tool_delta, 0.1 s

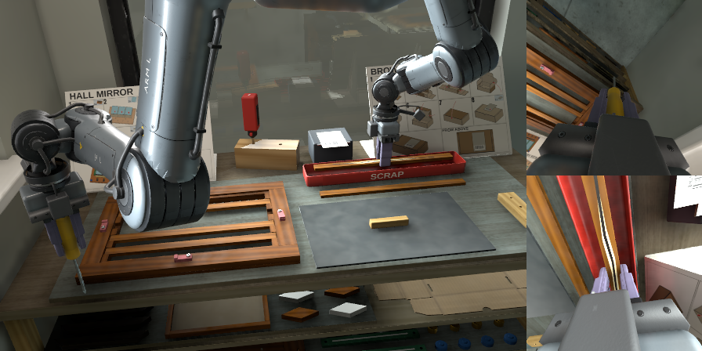R 302 612 1215, 0 100 0, -7 0 100, 23. L -375 484 696, 0 100 0, -84 0 -54, 27. Base. Camera 671, -3 47 88, 100 6 0

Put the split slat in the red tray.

R500500521500500500477 L500500500500500500473 B500500500
